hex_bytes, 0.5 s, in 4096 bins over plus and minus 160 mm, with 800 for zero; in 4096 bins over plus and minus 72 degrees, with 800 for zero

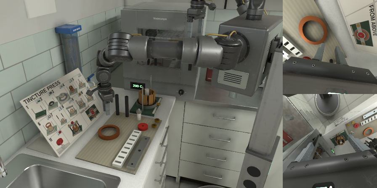R 270 264 1188, 0 100 0, -60 0 -80, 110. L -184 639 1044, 0 100 0, -43 0 90, 34. Base. Camera 1650, 0 46 89, 100 0 0

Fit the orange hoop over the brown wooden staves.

8008048008008008000008B971396C800800800B15800800800
